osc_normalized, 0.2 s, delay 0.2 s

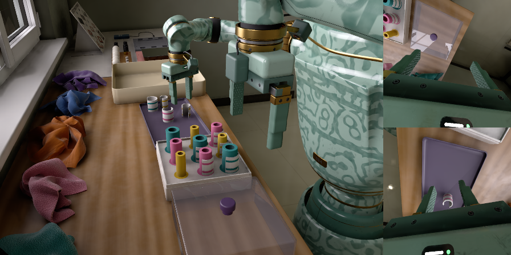R 478 -305 136, -1 0 -100, 93 36 -1, 50. L 528 229 309, 0 0 -100, 0 100 0, 110. Base. Camera 774 638 552, -29 -83 -47, -94 34 -2

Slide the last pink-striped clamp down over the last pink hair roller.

[0.039, -0.255, -0.111, -0.003, -0.005, -0.352, 0.09, 0.000, 0.000, 0.000, 0.000, 0.000, 0.000, -1.00, 0.000, 0.000, 0.000]
